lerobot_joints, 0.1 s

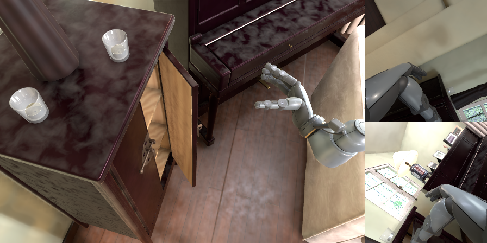R joints -58 75 76 142 -163 66 -12, 450 -476 1177, 99 -6 8, -6 -100 3, 96, tips 17 -13 122, 29 106 123, 6 107 125, -18 107 121. L joints 25 44 -5 139 -160 59 -41, 533 63 1152, 58 -80 16, -82 -55 16, 96, tips 17 13 122, 29 -106 124, 6 -107 125, -18 -107 121. Torso joints 553. Camera 523 3 1735, 16 -49 -86, -96 -27 -2
{"right_j1.pos": -57.8, "right_j2.pos": 74.8, "right_j3.pos": 75.6, "right_j4.pos": 141.8, "right_j5.pos": -162.8, "right_j6.pos": 66.5, "right_j7.pos": -11.9, "right_grip.pos": 100, "right_thumb_x.pos": 16.8, "right_thumb_y.pos": -12.7, "right_thumb_z.pos": 121.9, "right_index_x.pos": 29.1, "right_index_y.pos": 105.9, "right_index_z.pos": 123.5, "right_middle_x.pos": 5.6, "right_middle_y.pos": 107.0, "right_middle_z.pos": 124.6, "right_ring_x.pos": -18.0, "right_ring_y.pos": 106.8, "right_ring_z.pos": 121.1, "left_j1.pos": 24.7, "left_j2.pos": 43.8, "left_j3.pos": -5.2, "left_j4.pos": 139.3, "left_j5.pos": -159.5, "left_j6.pos": 58.8, "left_j7.pos": -41.1, "left_grip.pos": 100, "left_thumb_x.pos": 16.8, "left_thumb_y.pos": 12.6, "left_thumb_z.pos": 122.0, "left_index_x.pos": 29.1, "left_index_y.pos": -105.9, "left_index_z.pos": 123.5, "left_middle_x.pos": 5.6, "left_middle_y.pos": -106.9, "left_middle_z.pos": 124.6, "left_ring_x.pos": -18.0, "left_ring_y.pos": -107.0, "left_ring_z.pos": 121.0, "t1.pos": 552.9}

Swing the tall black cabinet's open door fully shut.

{"right_j1.pos": -54.3, "right_j2.pos": 76.1, "right_j3.pos": 69.8, "right_j4.pos": 137.7, "right_j5.pos": -161.1, "right_j6.pos": 62.4, "right_j7.pos": -22.3, "right_grip.pos": 100, "right_thumb_x.pos": 16.8, "right_thumb_y.pos": -12.7, "right_thumb_z.pos": 121.9, "right_index_x.pos": 29.1, "right_index_y.pos": 105.9, "right_index_z.pos": 123.5, "right_middle_x.pos": 5.6, "right_middle_y.pos": 107.0, "right_middle_z.pos": 124.6, "right_ring_x.pos": -18.0, "right_ring_y.pos": 106.8, "right_ring_z.pos": 121.1, "left_j1.pos": 24.6, "left_j2.pos": 43.8, "left_j3.pos": -5.2, "left_j4.pos": 139.2, "left_j5.pos": -159.6, "left_j6.pos": 58.7, "left_j7.pos": -41.1, "left_grip.pos": 100, "left_thumb_x.pos": 16.8, "left_thumb_y.pos": 12.6, "left_thumb_z.pos": 122.0, "left_index_x.pos": 29.1, "left_index_y.pos": -105.9, "left_index_z.pos": 123.5, "left_middle_x.pos": 5.6, "left_middle_y.pos": -106.9, "left_middle_z.pos": 124.6, "left_ring_x.pos": -18.0, "left_ring_y.pos": -107.0, "left_ring_z.pos": 121.0, "t1.pos": 553.8}
